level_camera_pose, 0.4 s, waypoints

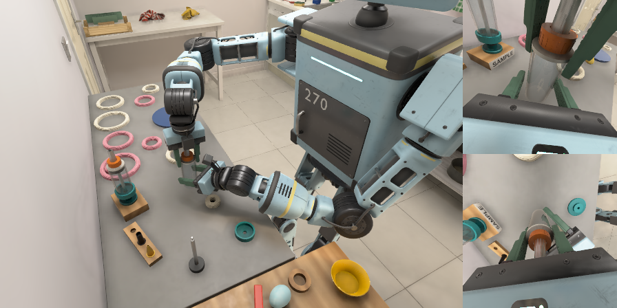R -137 559 622, -1 100 0, 91 0 41, 48. L -141 623 624, -81 35 48, 51 0 86, 59. Base. Camera 699, 0 65 76, 100 0 0
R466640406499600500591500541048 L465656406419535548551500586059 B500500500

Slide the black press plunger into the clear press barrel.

R466639406500600500592500540042 L466655405419535548551500586072
